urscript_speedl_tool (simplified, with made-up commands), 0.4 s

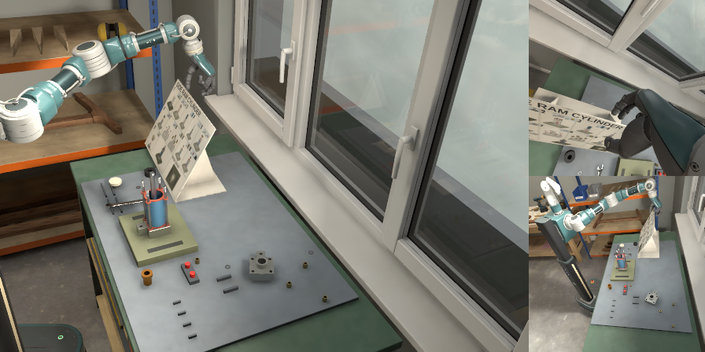R -194 802 1720, -36 93 -10, 92 37 15, 40, tips 15 19 124, 23 74 125, 6 75 125, -10 40 67, -22 39 59. Base. Camera 1920, 3 56 83, 100 -6 0

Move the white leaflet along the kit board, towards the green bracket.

speedl(in_tool([0.055, 0.052, 0.047, 0.10, -0.15, -0.47]), a=5)
rq_move(148)
set_thumb([0.000, 0.000, 0.000])
set_index([0.000, 0.000, 0.000])
set_middle([0.000, 0.000, 0.000])
set_ring([0.000, 0.000, 0.000])
set_little([0.000, 0.000, 0.000])
set_base([0.000, 0.000, 0.000])
